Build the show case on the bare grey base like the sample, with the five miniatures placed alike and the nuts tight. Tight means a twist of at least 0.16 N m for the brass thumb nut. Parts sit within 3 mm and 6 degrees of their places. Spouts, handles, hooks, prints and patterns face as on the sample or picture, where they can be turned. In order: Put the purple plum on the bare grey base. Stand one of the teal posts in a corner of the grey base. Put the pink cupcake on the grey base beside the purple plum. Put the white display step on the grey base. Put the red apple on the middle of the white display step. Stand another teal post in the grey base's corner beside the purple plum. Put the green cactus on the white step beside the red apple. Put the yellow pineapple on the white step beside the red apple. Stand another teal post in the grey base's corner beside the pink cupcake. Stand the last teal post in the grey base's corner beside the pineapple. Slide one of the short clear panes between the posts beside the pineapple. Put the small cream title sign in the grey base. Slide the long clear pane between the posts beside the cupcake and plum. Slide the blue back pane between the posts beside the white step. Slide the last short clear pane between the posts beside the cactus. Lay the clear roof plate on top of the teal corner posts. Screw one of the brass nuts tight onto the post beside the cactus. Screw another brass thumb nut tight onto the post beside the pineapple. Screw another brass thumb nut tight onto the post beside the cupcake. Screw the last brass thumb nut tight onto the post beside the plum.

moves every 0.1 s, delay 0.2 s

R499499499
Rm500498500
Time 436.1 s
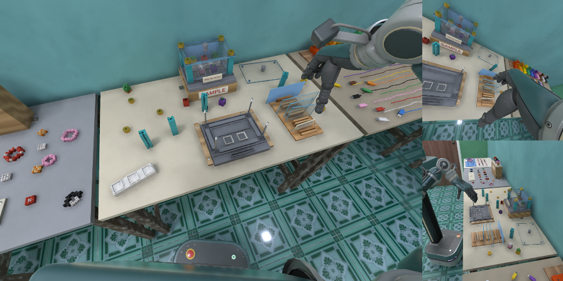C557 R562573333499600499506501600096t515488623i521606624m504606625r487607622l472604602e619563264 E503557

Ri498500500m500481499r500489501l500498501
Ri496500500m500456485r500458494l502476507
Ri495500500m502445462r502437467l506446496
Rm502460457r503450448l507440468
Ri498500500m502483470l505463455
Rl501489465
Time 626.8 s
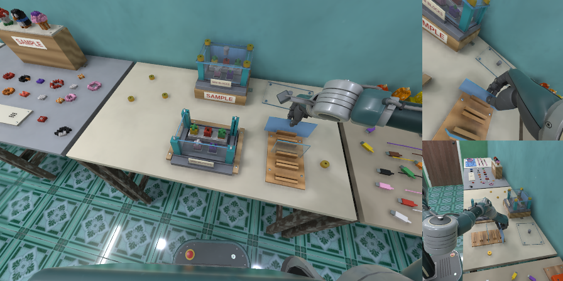C557 R569615344500600500522500597002t515538625i524555626m506557626r490541566l479539560e620542263 E502557

Rt501509497i499497498m500498498r500500499l500500499
Rt502516494i498494497m500496497r500500497l501500497
Rt502520492i498491496m499493496
R499498499t502517493r500500497l501501497
R499491499m499492496r500500497l501500497
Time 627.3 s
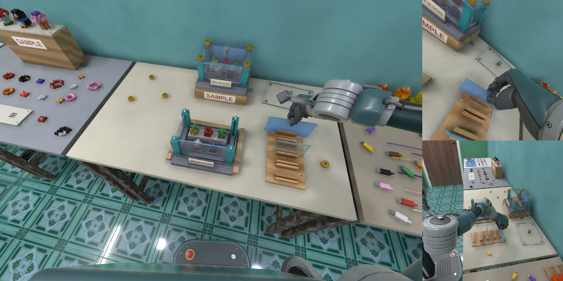C557 R569615344500600500522500597000t515541624i524554625m506555625r490541564l479539558e620542263 E502557

R499481499l500500498
R498469499r500500497l500500498
R494461500
R480465505500500499500r500501497l500501498
R465475510500499498500
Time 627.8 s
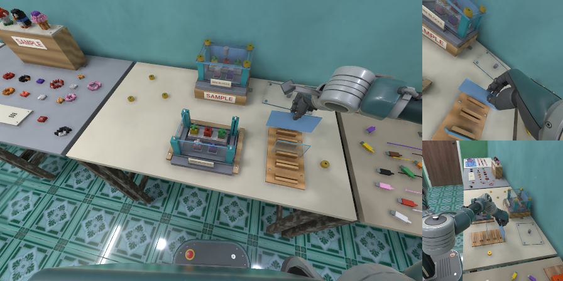C557 R569606344500600500523500597000t515541624i524554625m506554625r490540560l479539554e621541261 E502557

R456484511e479481536
R453488509501500499500r499501498l500501499e475481537
R452488505502500498500e474483535
R452488501e470484534
R452488498501499498500
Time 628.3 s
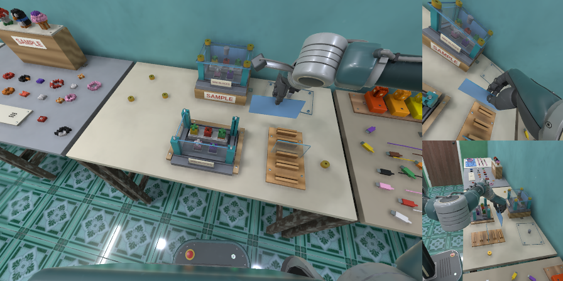C557 R549594349502600501522498598000t515541624i524554625m506554625r490542557l478541552e612531275 E502557

R452488497501499498500
R452489496501499498500
R452489495501500498500e462485526
R452488494501500498500e459484523
R452488494e459486520
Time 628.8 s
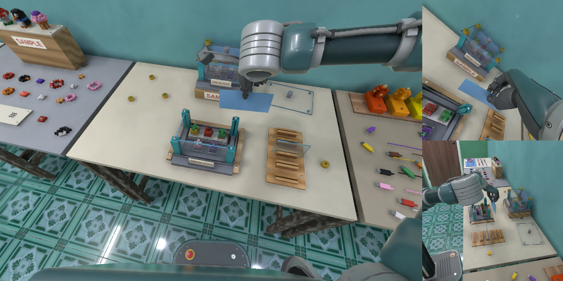C557 R523588348506600503521495598000t515541624i524554625m506554625r490542556l478541552e594523292 E502557

R454493494501499499500
R459499495
R474508497
R489513499500500500500
R498511499
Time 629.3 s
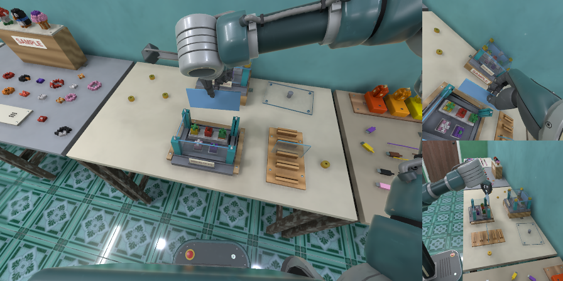C557 R500585346508600505520493598000t515541624i524554625m506554625r490542556l478541552e573517304 E502557

hold
hold
hold
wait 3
R499500499500501499500
R499501499499502499500
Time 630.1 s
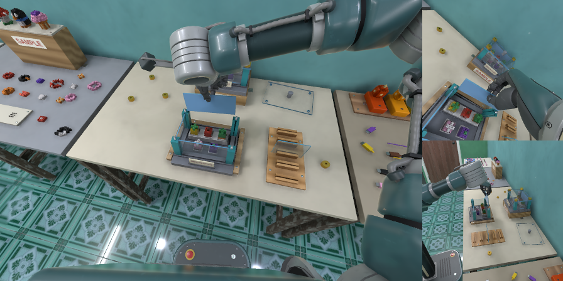C557 R499589346508600505520494598000t515541624i524554625m506554625r490542556l478541552e570519306 E502557

R499502499
R499503499
R500505499
R499506499
R497505499
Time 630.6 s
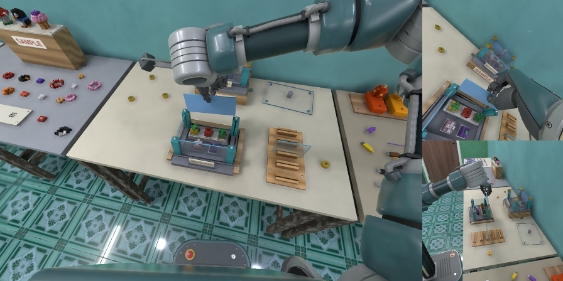C557 R499590346509599504522494597000t515541624i524554625m506554625r490542556l478541552e569520306 E502557

R496504499500501500500
R498503499500501502500
R501504499501500504500
R504505498501500505500
R504506498501500505500e510504497
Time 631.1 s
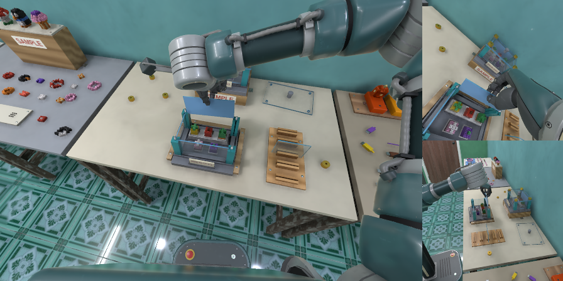C557 R499593346507600504523495597000t515541624i524554625m506554625r490542556l478541552e569522307 E502557

R502504498
Ri497490496r500501499l500501499
hold
hold
R499500499
hold
